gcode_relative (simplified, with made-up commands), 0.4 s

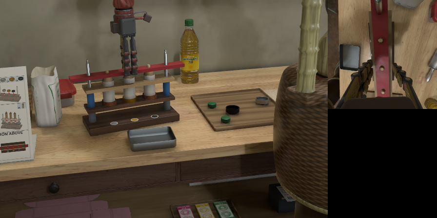R 645 383 211, -1 -1 -100, 99 -12 -1, 56. Camera -885 1020 742, 82 -42 -39, -46 -89 -3

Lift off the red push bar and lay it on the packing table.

G91 G1 X0.3 Y0.3 Z-0.2 A0.0 B0.0 C0.0 S27.7
